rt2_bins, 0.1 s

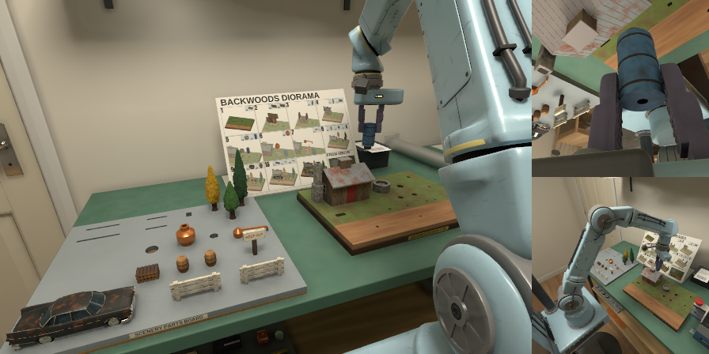R 537 -171 207, -19 10 -98, -48 -88 0, 27. Base. Camera -37 244 370, 88 -26 -39, -29 -96 -3

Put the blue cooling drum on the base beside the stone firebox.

0 129 112 118 128 128 128 173 128 128 128
